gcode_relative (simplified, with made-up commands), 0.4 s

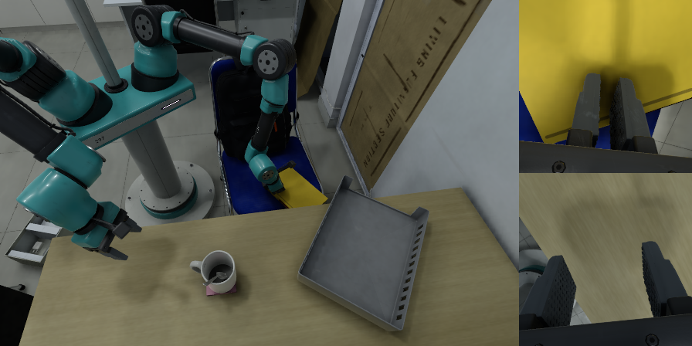R 628 -254 890, 32 23 -92, 59 -80 1, 58. L 595 315 501, 17 38 -91, 91 -42 0, 13. Camera 1015 -188 1509, -43 39 -81, 66 75 1

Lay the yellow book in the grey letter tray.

T2 G91 G1 X15.4 Y-14.4 Z23.8 A2.4 B-7.7 C12.1 S27.2
